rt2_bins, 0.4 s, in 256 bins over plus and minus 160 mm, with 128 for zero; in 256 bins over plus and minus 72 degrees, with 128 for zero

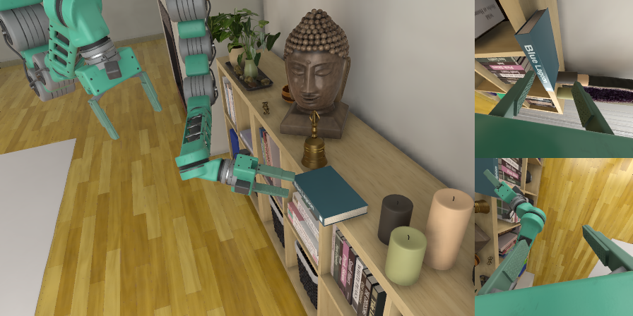R 474 28 942, 6 20 -98, 49 -86 -14, 104. L 548 343 716, 41 88 -25, 41 7 91, 70. Camera 1209 99 1272, -82 16 -55, 26 96 -11

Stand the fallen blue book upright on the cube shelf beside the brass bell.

0 128 128 128 128 128 128 0 123 130 110 133 105 143 82
